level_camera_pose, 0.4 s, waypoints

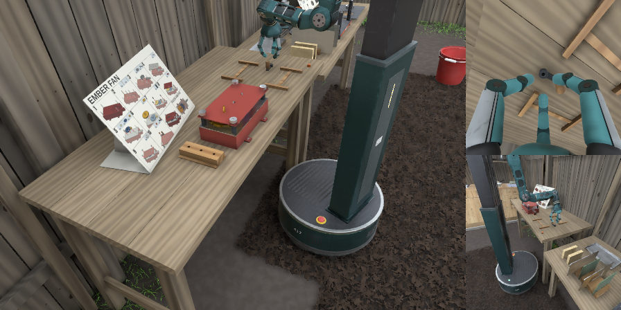R 143 657 1541, 0 100 0, -43 0 -90, 38, tips 0 -27 153, 24 14 153, -23 14 152. Base. Camera 1543, -4 64 77, 100 6 0
R536664635500600500457500410038t500500500i500500500m500500500 B500500500

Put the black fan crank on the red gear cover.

R535677635500600500458500409037
